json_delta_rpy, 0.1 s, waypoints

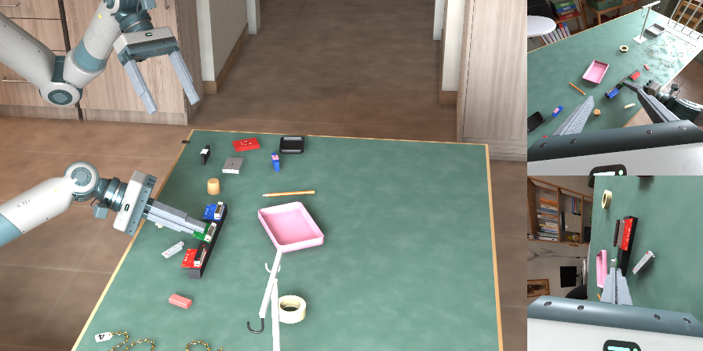R 652 7 35, 91 -6 -40, -40 3 -92, 1. L 590 178 242, 44 -54 -72, -66 -74 15, 103. Camera 930 -1487 1042, -8 86 -51, 100 7 -4

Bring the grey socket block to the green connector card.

{"right": {"position": {"x": -1.4, "y": 0.2, "z": -0.7}, "rotation": {"roll": -0.7, "pitch": 1.4, "yaw": 0.2}, "grip": 0.00}, "left": {"position": {"x": 1.2, "y": 0.3, "z": -0.9}, "rotation": {"roll": -0.1, "pitch": -0.2, "yaw": 0.0}}}
